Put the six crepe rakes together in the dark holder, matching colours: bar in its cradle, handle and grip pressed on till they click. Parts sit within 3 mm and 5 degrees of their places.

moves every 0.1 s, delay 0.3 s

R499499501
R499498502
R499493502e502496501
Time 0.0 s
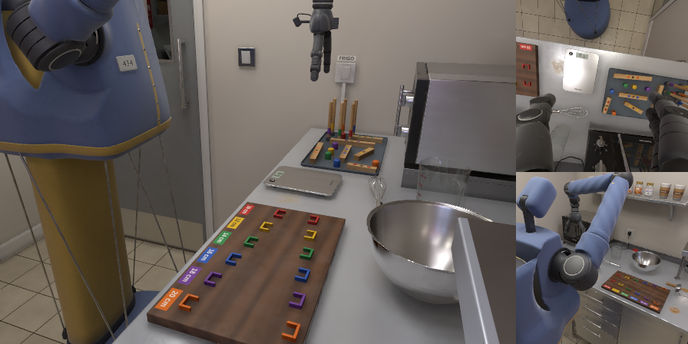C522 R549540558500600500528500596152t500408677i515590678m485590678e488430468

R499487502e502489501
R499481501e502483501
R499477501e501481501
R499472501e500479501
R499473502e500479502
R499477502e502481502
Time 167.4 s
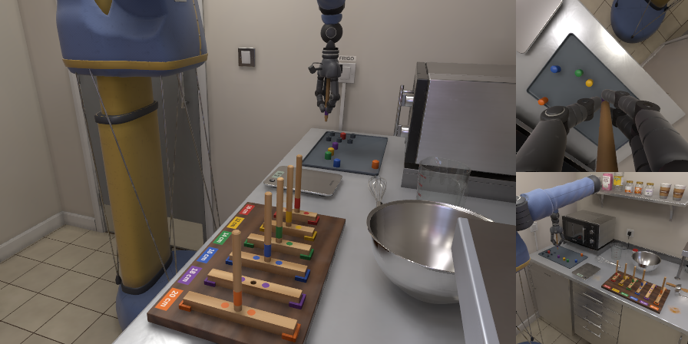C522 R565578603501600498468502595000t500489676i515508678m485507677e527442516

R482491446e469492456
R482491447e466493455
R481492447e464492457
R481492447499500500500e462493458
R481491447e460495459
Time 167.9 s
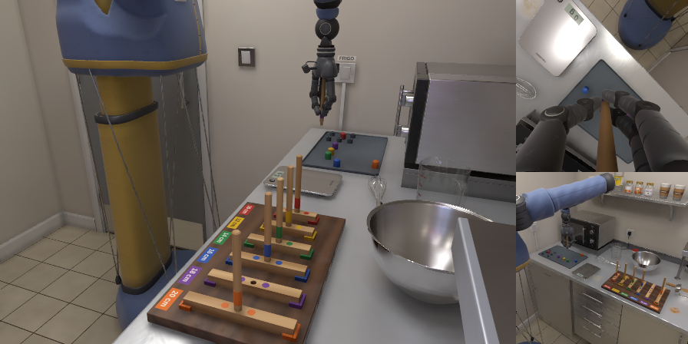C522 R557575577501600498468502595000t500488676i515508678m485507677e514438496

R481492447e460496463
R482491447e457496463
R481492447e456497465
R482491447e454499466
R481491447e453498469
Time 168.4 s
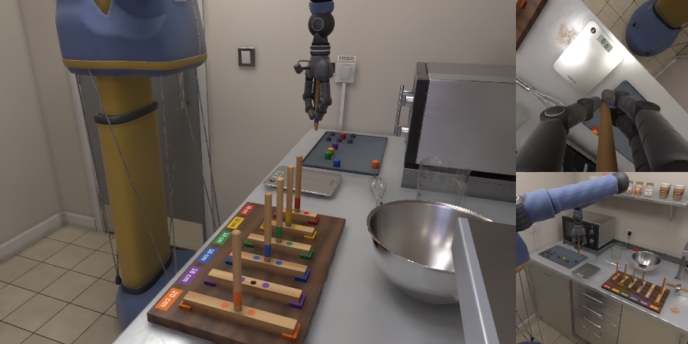C522 R547571545501600498468502595000t500488676i515508678m485507677e489433470

R481491447e453499472
R482491448e453500474
R482492448e450511472
R481491447e449519473
R481491446
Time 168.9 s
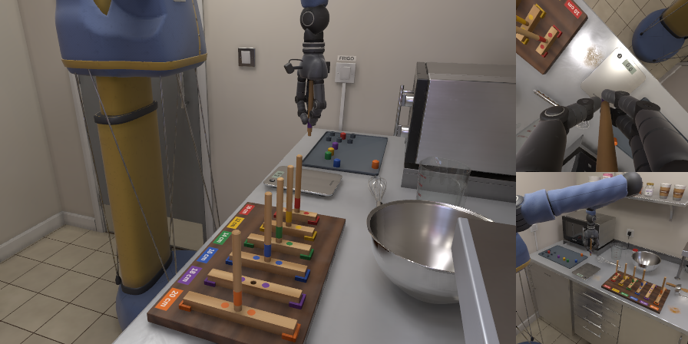C522 R538567516501600498468502595000t500488676i515508678m485507677e464432454

R481492447t500506498m500496499
R481491448i500495498m500496498
R482491448t500507497e458505488
R481491447i500494498m500495498e460505490
R482492447e462509491
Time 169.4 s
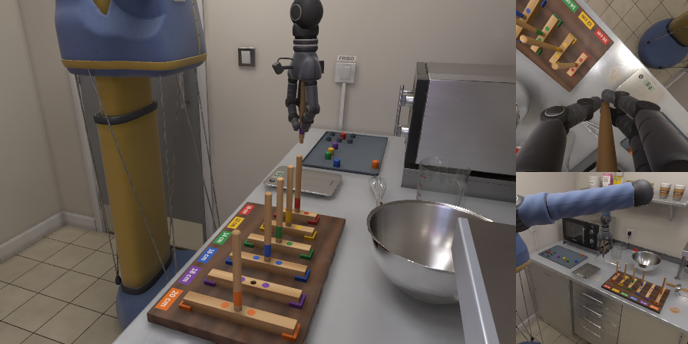C522 R529563490501600498468502595000t500489676i515508678m485507677e443438444

R481493447e465509493
R481494447e466509494
R481494447e468509495
R481495447e471509496
R482495447498500500500e475510497
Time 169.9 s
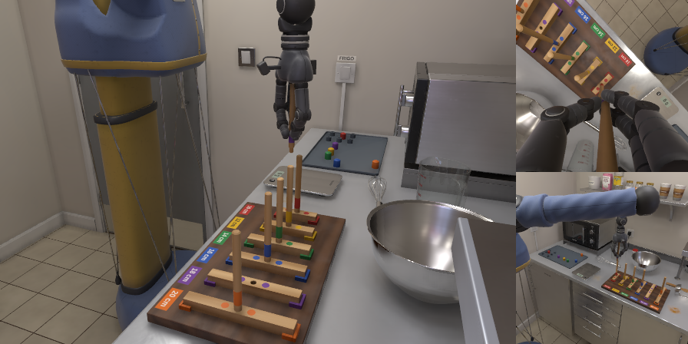C522 R519560458501600499468502595000t500489676i515507678m485506677e417442437

R482496447e479509498
R482497446e484506499
R481497446e486506499
R481498447e489507499
R482501447e493507499
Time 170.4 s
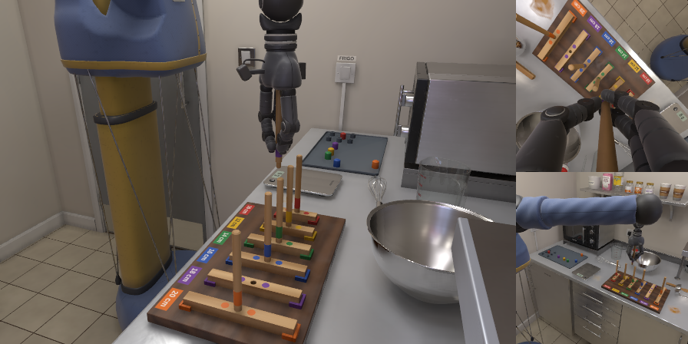C522 R510558429501600498468502595000t500489676i515507678m485505677e404446436

R483506449e497504500
R484519455
R487533463
R492545477
R496552489
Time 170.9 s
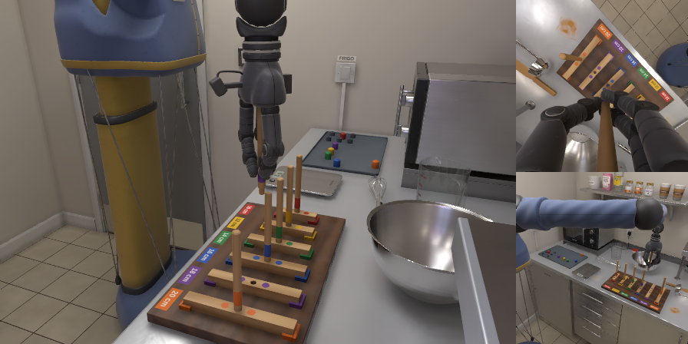C522 R501562402501600498468502595000t500489676i515507678m485505677e399449435

R498554498e519512499
R500552502e519513499
R500540503e517513500
R499526503e511515500
R501511503e503512499
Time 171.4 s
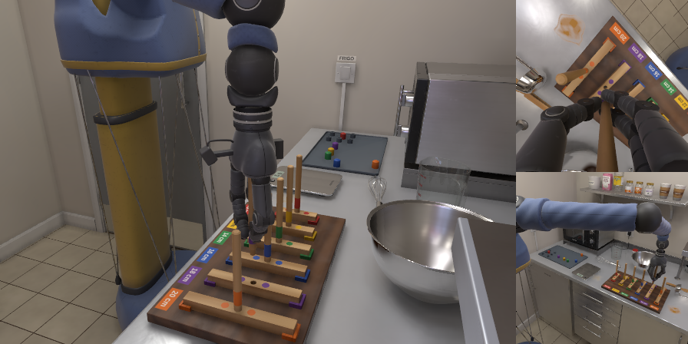C522 R499589394500600498468502595000t500489676i515507678m485505677e407455435

Rt500504499i500497499m500499500
hold
hold
Rt500505498i500496498m500498499
hold
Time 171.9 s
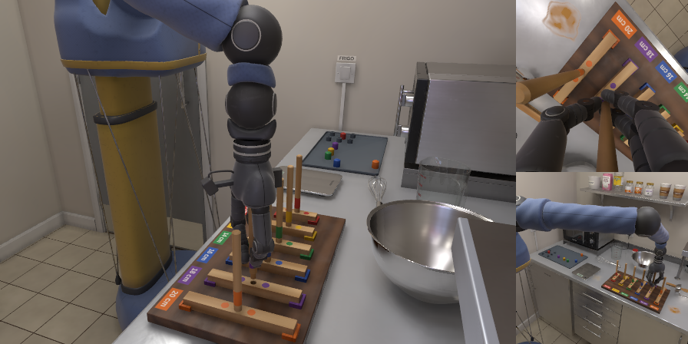C522 R499597394501600497468503595000t500489676i515507678m485506677e408459435

hold
R499497502
hold
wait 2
R500500502
R500502502499500501500e508507500
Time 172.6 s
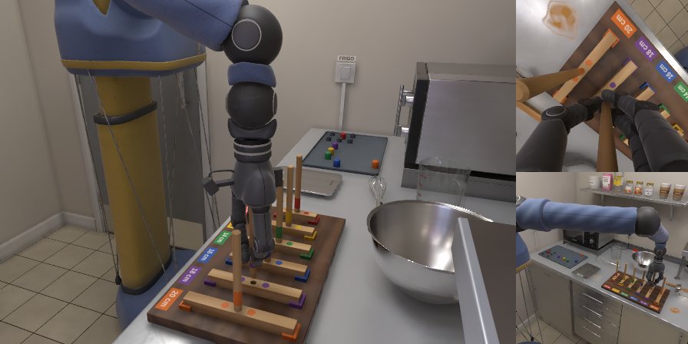C522 R499596395501600497468503595000t500489676i515508678m485506677e408459435

R499504502e507510500
R499505502e505509499
R499505501e507506500
R499506501
hold
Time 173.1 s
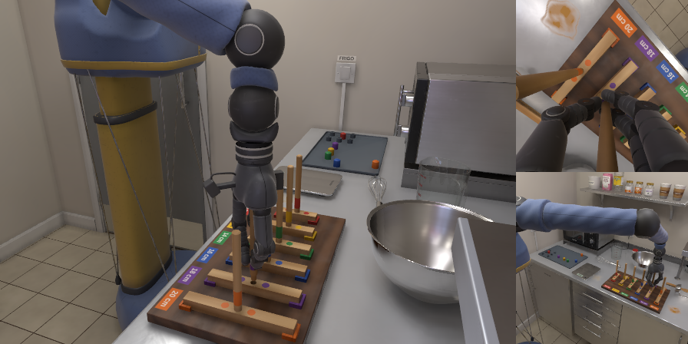C522 R499598395500600496468503595000t500489676i515508678m485506677e408461435

hold
hold
hold
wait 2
R498498501
hold
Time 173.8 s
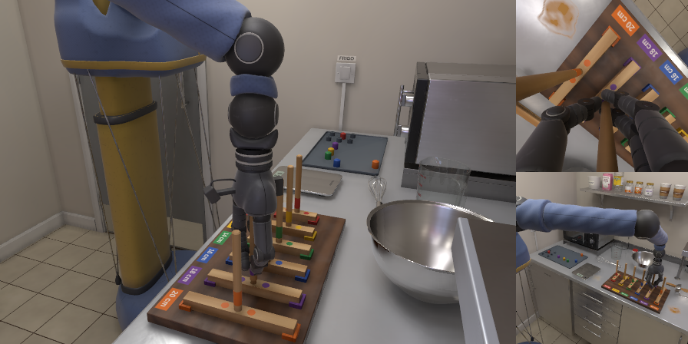C522 R499601395500600496468503595000t500489676i515508678m485506677e409462435

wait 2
R499502502e505509500
R499507502
R499510502t500500499i500501499m500503500
R499509501t500492500i500509500m500512501
R499512502t500486501i500515501m500517502
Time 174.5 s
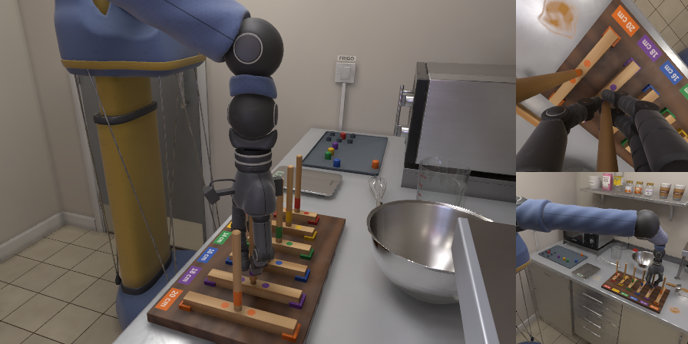C522 R499601395500600496468504595000t500489676i515508678m485506677e409463435

R498513502t500487501i500516502m500519502
R498514502i500515501m500516501
Ri500506500m500506500
Ri500501500m500501500
Rm500498500
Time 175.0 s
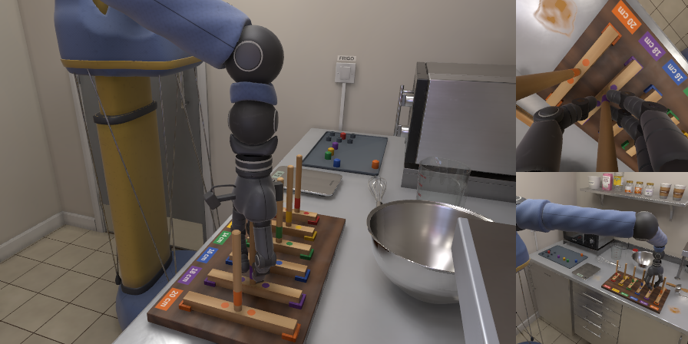C522 R499603395501600497468503595022t500477677i515521678m485521678e410465435

R497511500
R497500501i500499500
R497487501
R498474502
R498462503
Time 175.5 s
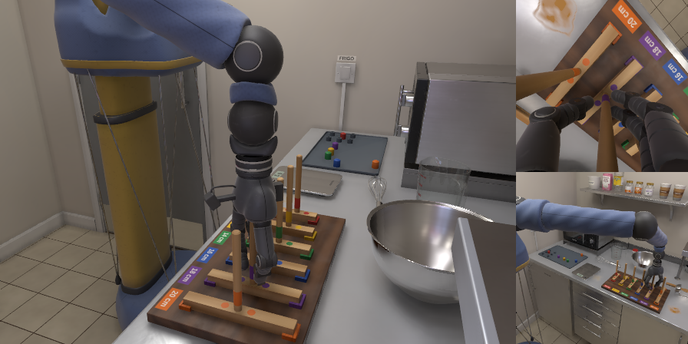C522 R500603395501600497468503595026t500475677i515524678m485524678e410465435

R498451504
R499443504500500500500
R501441506e496486501
R504445510t500496500i500504500m500503500e498487500
R510454523501497501500e501490500
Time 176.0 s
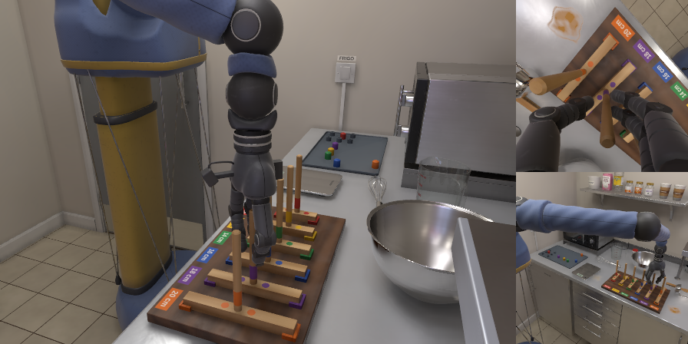C522 R499590394501600496468504595026t500475677i515524678m485524678e403462435

R515468539501494501500m500503500e505491500
R518486550500493501500e510496500
R520494554500493501500e514497500
R521499556501492501500e517497500
R521500555501492500500e522495501
